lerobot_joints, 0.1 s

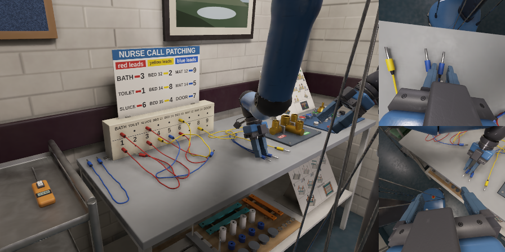R joints -24 -17 128 40 -94 -62, 284 34 992, -6 68 -73, 100 9 0, 94. L joints 8 12 71 13 -103 -146, 425 210 800, -32 -27 -91, -65 76 0, 27. Torso joints 767. Base. Camera -560 358 1269, 93 14 -35, 15 -99 0
{"right_j1.pos": -24.2, "right_j2.pos": -16.8, "right_j3.pos": 128.4, "right_j4.pos": 40.3, "right_j5.pos": -93.7, "right_j6.pos": -61.8, "right_grip.pos": 100, "left_j1.pos": 7.5, "left_j2.pos": 11.7, "left_j3.pos": 70.6, "left_j4.pos": 13.5, "left_j5.pos": -102.9, "left_j6.pos": -146.0, "left_grip.pos": 28, "t1.pos": 766.5, "forward.pos": 0.0, "left.pos": 0.0, "turn_left.pos": 0.0}

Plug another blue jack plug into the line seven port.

{"right_j1.pos": -24.2, "right_j2.pos": -16.9, "right_j3.pos": 128.4, "right_j4.pos": 40.3, "right_j5.pos": -93.7, "right_j6.pos": -61.8, "right_grip.pos": 100, "left_j1.pos": 7.4, "left_j2.pos": 11.8, "left_j3.pos": 69.9, "left_j4.pos": 13.4, "left_j5.pos": -102.1, "left_j6.pos": -146.1, "left_grip.pos": 28, "t1.pos": 766.5, "forward.pos": -0.1, "left.pos": 0.0, "turn_left.pos": 0.0}
